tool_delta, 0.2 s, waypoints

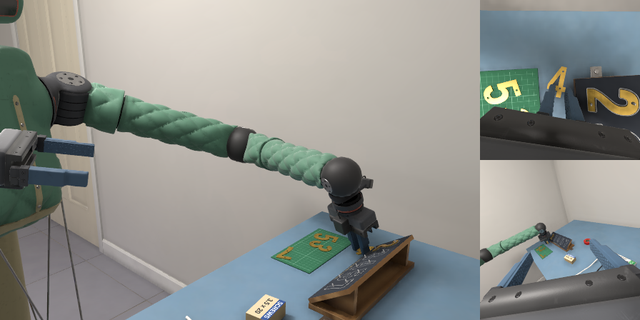R -235 195 632, 95 19 24, 23 7 -97, 110. L 287 512 963, 32 93 19, 52 -1 -85, 19. Camera 1349, 0 29 96, 100 1 0

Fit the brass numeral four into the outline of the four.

R500500499500500500500 L498500503501501500500
